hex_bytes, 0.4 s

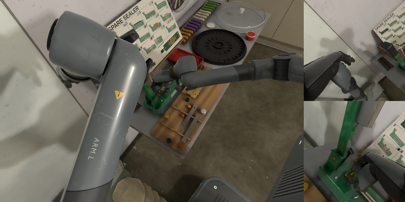R -9 722 549, -6 100 1, -92 -6 38, 15, tips 17 24 124, 25 68 125, 6 44 75, -13 40 67. L -172 348 280, 0 100 0, 74 0 -67, 96, tips 17 13 122, 29 -106 123, 6 -107 125, -18 -107 121. Base. Camera 1660, -6 83 56, 100 7 0

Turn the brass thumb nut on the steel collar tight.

8227FA80E809808734D8E8008008008008008008008008008008008007F77FC807800800800000800800800800800800800800800800800800800800800
